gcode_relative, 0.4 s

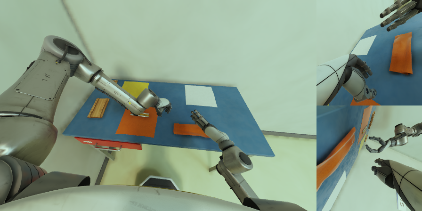R 489 -260 270, 94 -27 -20, 30 94 17, 40, tips 30 105 101, 29 155 104, 5 165 110, -19 157 105. L 542 12 221, -1 1 -100, -72 70 2, 40, tips 14 -23 134, 25 -79 135, 6 -79 135, -11 -79 132. Base. Head 6 50. Camera 131 6 795, 64 7 -77, 11 -99 0

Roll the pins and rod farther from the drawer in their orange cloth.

T1 G91 G1 X-27.1 Y28.6 Z-64.5 A39.6 B24.9 C-13.8 S39.3
T2 G91 G1 X0.0 Y0.5 Z0.1 A0.0 B0.0 C0.0 S39.9
